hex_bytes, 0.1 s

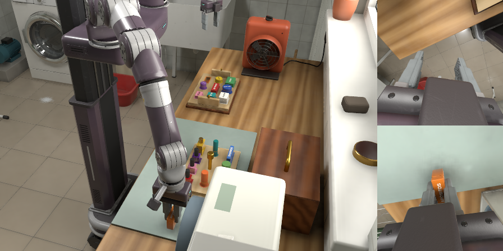R -35 819 682, 1 100 0, 95 -1 -30, 18. L 112 660 1695, 0 100 -1, -80 -1 -61, 60. Base. Camera 1722, 1 60 80, 100 -1 0

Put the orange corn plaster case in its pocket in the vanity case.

8797EC731800800800FF58008008008008008005D1800800800
